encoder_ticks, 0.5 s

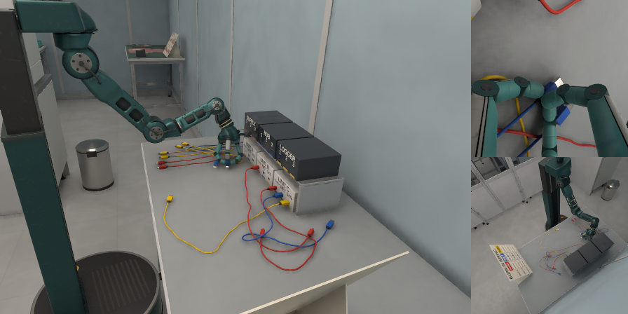R joints 6 34 79 -25 -86 162, 544 -173 13, -32 -48 -82, -95 13 29, 6, tips 0 -17 137, -1 -1 129, -14 8 138. Torso joints 604. Base. Camera -51 -1184 596, 48 77 -42, 86 -52 3
2119,2430,2949,1769,1069,3891,6,0,-17,137,-1,-1,129,-14,8,138,604,0,0,2048

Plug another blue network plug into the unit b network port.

2142,2279,3294,1863,1055,3599,0,0,-4,129,-5,-3,128,3,-2,125,604,0,0,2048
